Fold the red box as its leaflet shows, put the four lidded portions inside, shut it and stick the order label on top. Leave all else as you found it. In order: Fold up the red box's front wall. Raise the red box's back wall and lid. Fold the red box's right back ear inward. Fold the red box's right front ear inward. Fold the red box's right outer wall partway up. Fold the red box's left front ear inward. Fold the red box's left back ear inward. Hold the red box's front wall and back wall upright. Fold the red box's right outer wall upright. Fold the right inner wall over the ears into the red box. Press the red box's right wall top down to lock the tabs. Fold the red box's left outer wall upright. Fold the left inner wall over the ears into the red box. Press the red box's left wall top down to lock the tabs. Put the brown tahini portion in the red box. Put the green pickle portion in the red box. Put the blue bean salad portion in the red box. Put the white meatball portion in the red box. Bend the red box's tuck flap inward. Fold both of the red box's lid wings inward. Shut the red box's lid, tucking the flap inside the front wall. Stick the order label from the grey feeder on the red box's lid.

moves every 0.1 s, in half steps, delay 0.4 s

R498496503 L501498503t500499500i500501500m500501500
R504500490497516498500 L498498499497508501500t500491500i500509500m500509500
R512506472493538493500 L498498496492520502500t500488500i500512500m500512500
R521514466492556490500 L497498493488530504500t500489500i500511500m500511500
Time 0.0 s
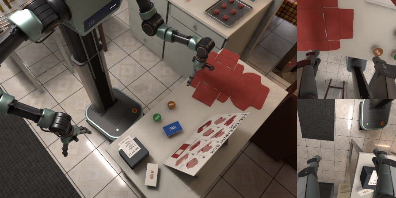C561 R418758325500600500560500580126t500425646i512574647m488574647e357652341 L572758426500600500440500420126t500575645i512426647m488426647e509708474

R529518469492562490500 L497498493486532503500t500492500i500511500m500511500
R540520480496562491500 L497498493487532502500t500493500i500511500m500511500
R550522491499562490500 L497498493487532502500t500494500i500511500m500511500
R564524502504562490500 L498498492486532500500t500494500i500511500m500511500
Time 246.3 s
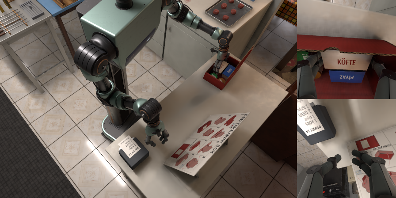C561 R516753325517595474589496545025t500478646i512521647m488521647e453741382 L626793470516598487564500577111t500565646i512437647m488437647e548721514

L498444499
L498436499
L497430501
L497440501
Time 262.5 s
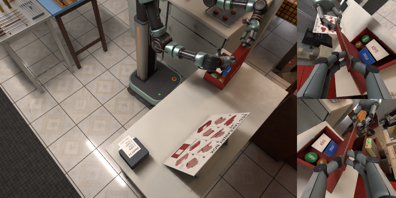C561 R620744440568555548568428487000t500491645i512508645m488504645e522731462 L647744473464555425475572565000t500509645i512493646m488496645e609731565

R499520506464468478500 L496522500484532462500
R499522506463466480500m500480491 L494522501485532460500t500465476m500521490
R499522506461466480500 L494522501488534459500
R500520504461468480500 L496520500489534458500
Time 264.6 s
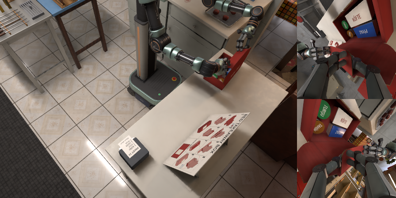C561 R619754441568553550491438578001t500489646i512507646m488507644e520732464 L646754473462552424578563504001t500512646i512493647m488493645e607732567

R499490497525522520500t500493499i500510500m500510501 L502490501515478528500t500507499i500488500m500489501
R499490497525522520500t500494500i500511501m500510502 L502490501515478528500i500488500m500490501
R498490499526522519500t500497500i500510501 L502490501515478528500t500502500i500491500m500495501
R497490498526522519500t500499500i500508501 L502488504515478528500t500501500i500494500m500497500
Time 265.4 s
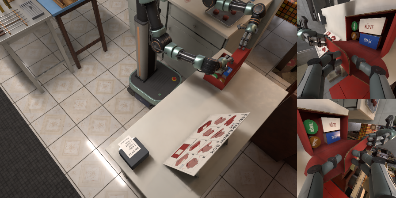C561 R619751440567556549533419548024t500479646i512522646m488519646e521732464 L647751473463556426542581540023t500521646i512478646m488482647e607731566

R474492470523524519500i500495500 L526492530516476527500
R480494471525530525500 L525494525523470528500i500503500
R486496473526536530500 L523496519526466530500
R493498474527540536500 L523498512529460532500i500500499
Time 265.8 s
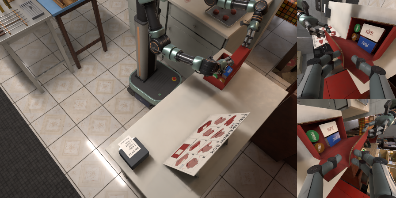C561 R616748435567556548550418526026t500479645i512525647m488519646e519731460 L651748477463556425517583554025t500521646i512478647m488480646e610731569

R494500475528542539500 L525500509534456533500i500499500
R496500476529544541500 L525500506535456534500
R498500477529544541500 L525500506537456535500
R499500476529546541500 L525500506537454535500
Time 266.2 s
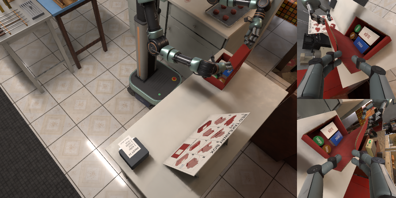C561 R612748429566561544568427498024t500479645i512521647m488519646e516729456 L657748482468561427487573567023t500521646i512481647m488480646e614730572

R499500476527544540500 L522502507535456534500
R497500475527546543500 L524500508535456534500
R498500477527542540500 L524500508534458533500
R498500487517526525500 L514500504522472521500
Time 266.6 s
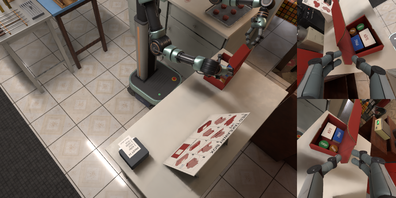C561 R612749423560571537580453462024t500479645i512520647m488519646e520727454 L663749483473571435449547572024t500521646i512480647m488480646e616727569

R498498496506510509500 L503498502
hold
hold
hold
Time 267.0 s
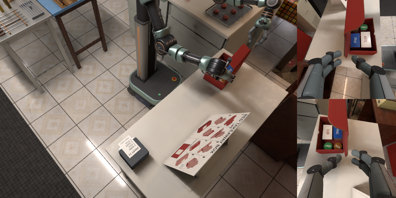C561 R612749418549580535572485433024t500479645i512520647m488519646e526722451 L668749484473579445421515560024t500521646i512480647m488480646e621723564

hold
R502500501 L499500502
L498498503
hold
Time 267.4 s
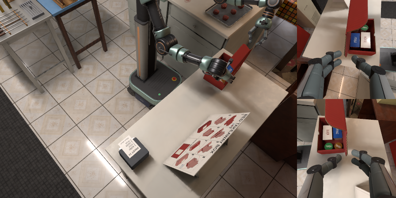C561 R611749418548580535571487431024t500479645i512520647m488519646e527722451 L668749484473580446420513559024t500521646i512480647m488480646e621722563

R497498501
L496498502
hold
R501504506500504500500 L495506497500498500500
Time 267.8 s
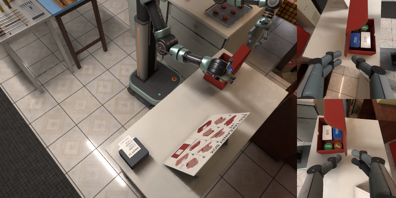C561 R612750418548580535571487431024t500479645i512520647m488519646e527722451 L668749485473580446420513559024t500521646i512480647m488480646e621722563

R508518514502512501500 L491518488502494501500
R512528519503514502500t500501500i500498500 L487526483t500497499i500501500
R514526516502510501500t500505498i500495498m500497499 L487526483500496500500t500493498i500504499m500504499
R515524514t500501499i500498499m500499500 L491524485t500498499i500501500m500501500
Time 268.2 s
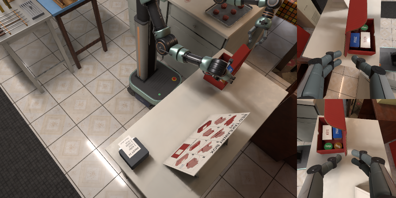C561 R612750417549580535571487431024t500479645i512520647m488519646e527722451 L667749485474580446420513559024t500521646i512480647m488480646e621722563

R514524511t500505498i500496498m500496499 L491522485t500495498i500504499m500504499
R513522513t500508497i500494498m500493498 L491522485t500501501i500501501m500501501
R514520511t500511497i500492498m500492498 L491522485t500498500i500502500m500502500
R511518509t500497502i500501502m500501501 L493516489t500493498i500506498m500505498
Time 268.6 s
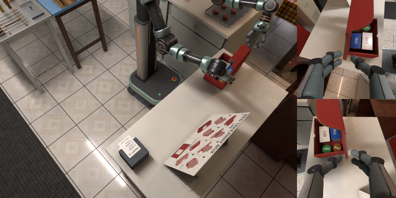C561 R615755420550580533566489426019t500482645i512518646m488518646e528724454 L666755481475580446418512556018t500517645i512482646m488482646e619723561

Rt500497502i500502501m500501501 L496506495t500501501i500501500m500500501
Rt500493503i500505502m500504502 Li500499501m500499501
Li500497501
Rt500502501i500497501m500497501 Lt500496500i500504500m500505500
